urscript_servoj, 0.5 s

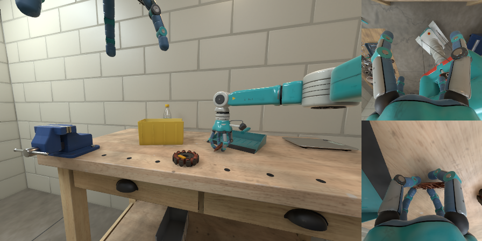R joints 58 70 -54 74 -95 88 139, 516 -480 17, 0 1 -100, 56 83 1, 23, tips 0 -11 120, 26 0 121, 0 25 122, -26 0 121. L joints 127 24 -76 78 -54 95 -6, 350 -59 304, 0 0 -100, 0 -100 0, 126, tips 0 73 123, 73 0 123, 0 -73 123, -73 0 123. Torso joints 427. Camera 156 -48 202, 85 -51 -12, -52 -86 0
servoj([1.0116, 1.2132, -0.9353, 1.2971, -1.6499, 1.5286, 2.4335]) # right
rq_move(208) # right
set_thumb([0.000, -0.011, 0.120]) # right
set_index([0.026, 0.000, 0.121]) # right
set_middle([0.000, 0.025, 0.122]) # right
set_ring([-0.026, 0.000, 0.121]) # right
servoj([2.2252, 0.4128, -1.3319, 1.3575, -0.9457, 1.6558, -0.1113]) # left
rq_move(0) # left
set_thumb([0.000, 0.073, 0.123]) # left
set_index([0.073, 0.000, 0.123]) # left
set_middle([0.000, -0.073, 0.123]) # left
set_ring([-0.073, 0.000, 0.123]) # left
set_torso([0.427])

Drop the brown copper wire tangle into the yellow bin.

rq_move(222) # right
set_thumb([0.000, -0.008, 0.121]) # right
set_index([0.021, 0.000, 0.120]) # right
set_middle([0.000, 0.021, 0.120]) # right
set_ring([-0.022, 0.000, 0.120]) # right
